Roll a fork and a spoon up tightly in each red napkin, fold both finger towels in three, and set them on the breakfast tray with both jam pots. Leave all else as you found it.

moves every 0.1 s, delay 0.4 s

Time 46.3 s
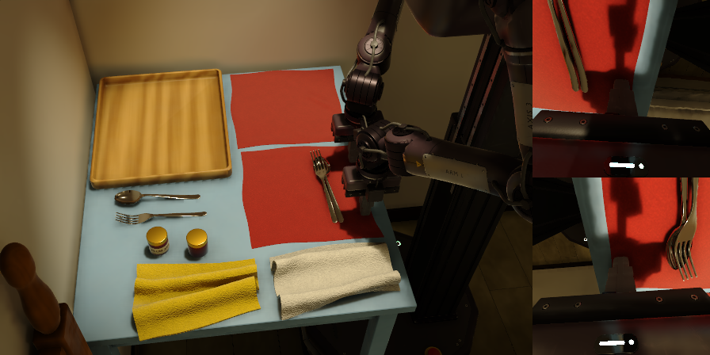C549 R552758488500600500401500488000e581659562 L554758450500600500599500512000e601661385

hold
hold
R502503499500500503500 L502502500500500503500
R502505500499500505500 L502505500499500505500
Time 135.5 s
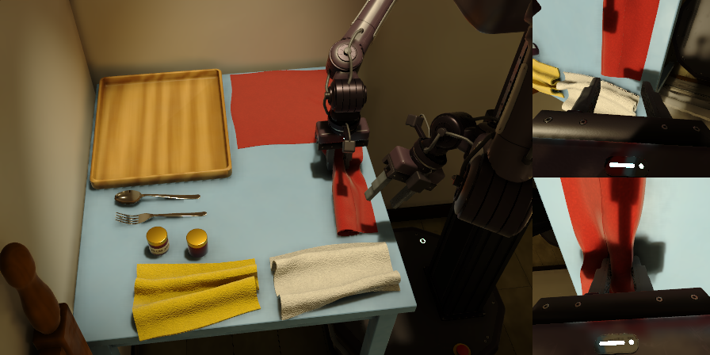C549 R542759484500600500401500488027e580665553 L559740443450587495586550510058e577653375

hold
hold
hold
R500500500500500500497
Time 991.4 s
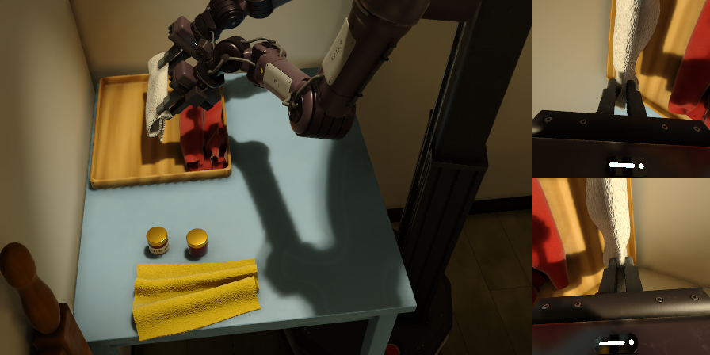C549 R438727534426567491433426496010e564665561 L443727494426567491566574512014e524665429

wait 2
R495497499 L496497499
R489494500 L489494499
R483492500 L482492500
R478491501 L478491501
R476489501 L476490500
R476489501 L476489500
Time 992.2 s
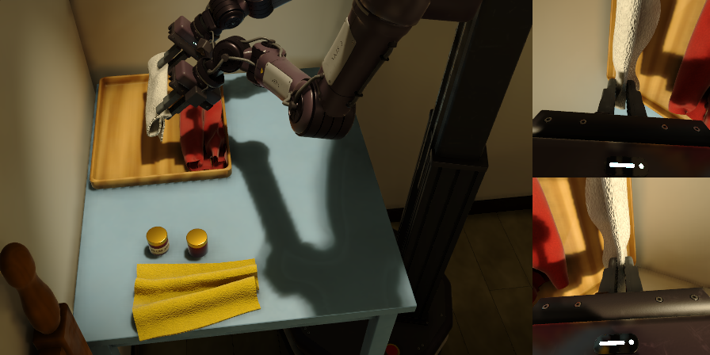C549 R438727534426567491433426496010e563665561 L443727494426567491566574512014e524665430

R476489500 L476488500
R475488501 L476488501
R475488501 L476489501
R476489501 L476489500
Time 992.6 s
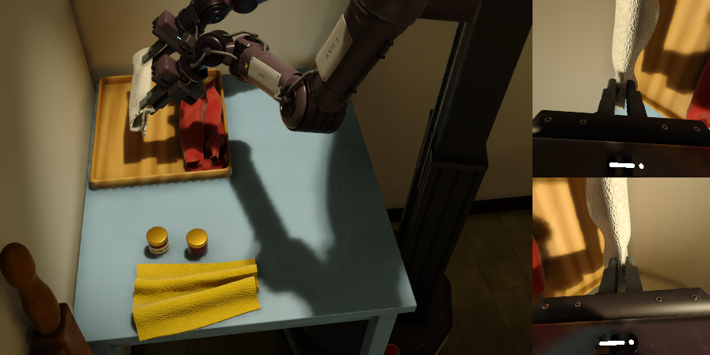C549 R428723535426567491433426496010e555665560 L433723495427567491566574512014e520663432

R476489501 L476489500
R478489501 L478489500
R482491501 L483491500
R488493500 L488493499
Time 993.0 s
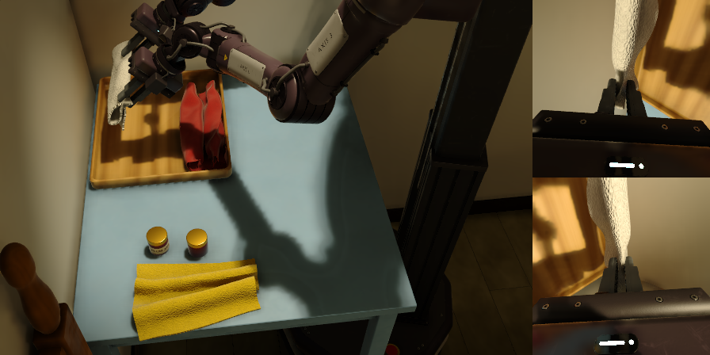C549 R418719535426567491433426495010e545663558 L423719495427567491566574512014e515661435

R494495499 L494496499
hold
hold
R502499500
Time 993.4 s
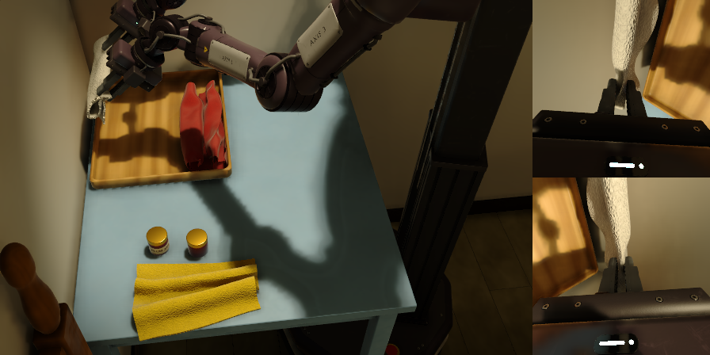C549 R407715536426567491433426496010e535660556 L411715496427567491566574512014e511658438

hold
L501499499
hold
R501503499e497504496 L501503499e499504501
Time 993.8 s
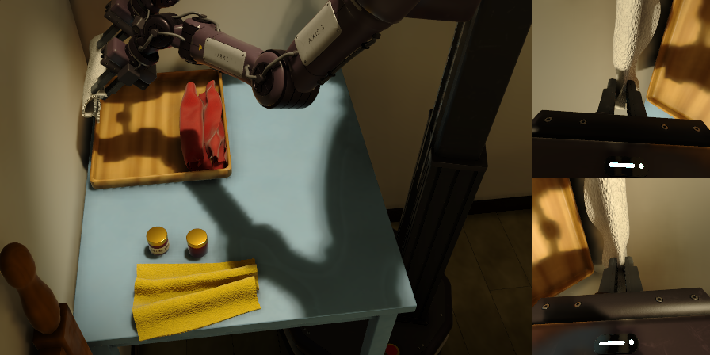C549 R405714536426567491433426496010e533659555 L410714496426567491566574512014e510657439

R501511499e497512496 L501511499e499511501
R502519499e497518498 L501519499e499518502
R501523499e496520498 L501524499e499520503
R501526500e496520498 L501526499e500520504
R501522499e496519498 L501522499e500520503
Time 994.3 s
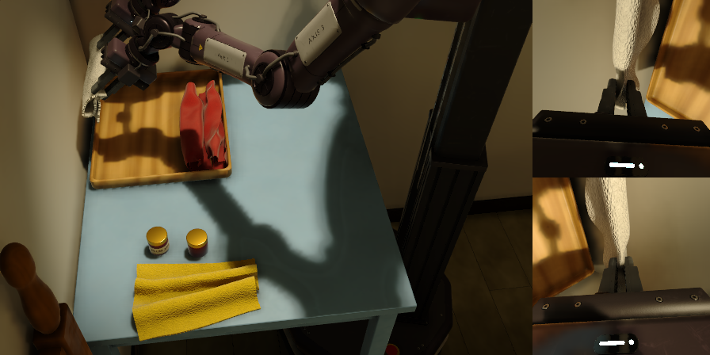C549 R405714536426567491433426496010e534660555 L410714496426567491566574512014e510658439

R501519499e496519499 L502519499e499520502
R502519499e497519499 L502519498e499520501
R502520500e497519498 L501520499e499520502
R501520500e497519498 L501520499e499520502
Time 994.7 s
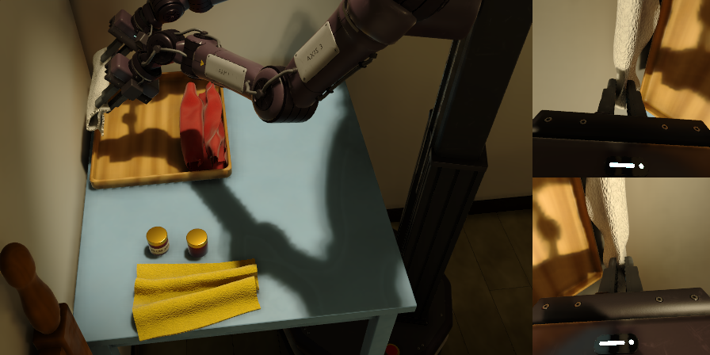C549 R405725536426567491433426496010e533669554 L409725496426567491566574512014e510666440

R501517499e497519499 L501517499e499520501
R501511499e498519500 L501512499e499519499
R501505500
hold
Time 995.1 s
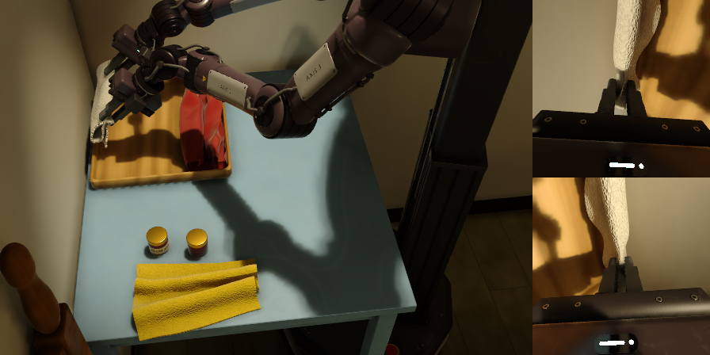C549 R405734536426567491433426496010e533678554 L410734496426567491566574512014e510676439

hold
R502499499
R501499499
hold
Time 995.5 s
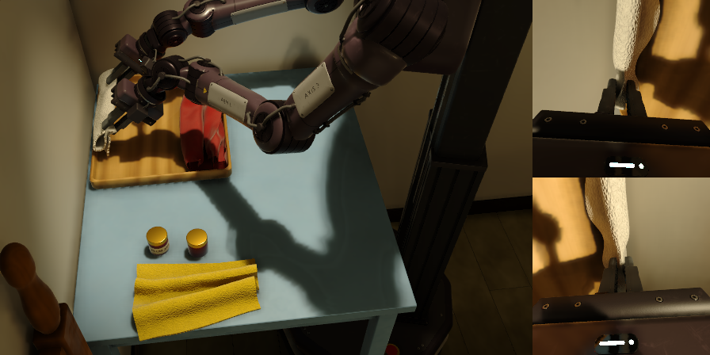C549 R405740536426567491433426496010e534686555 L410740496427567491566574512014e510683439

hold
hold
hold
hold
